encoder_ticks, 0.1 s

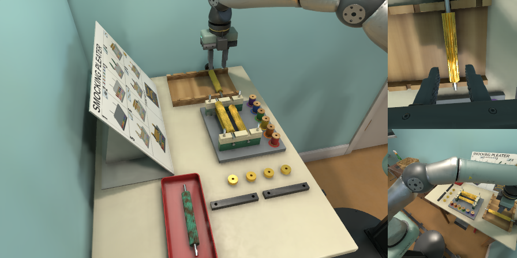R joints 41 56 -15 51 13 74 38, 505 -509 103, 0 0 -100, -100 2 0, 35. Torso joints 458. Camera 761 275 612, -15 -69 -71, -98 22 -1
2517,2688,1877,2629,2195,2891,2478,35,458

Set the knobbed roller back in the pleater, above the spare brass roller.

2516,2702,1879,2650,2198,2856,2475,35,458
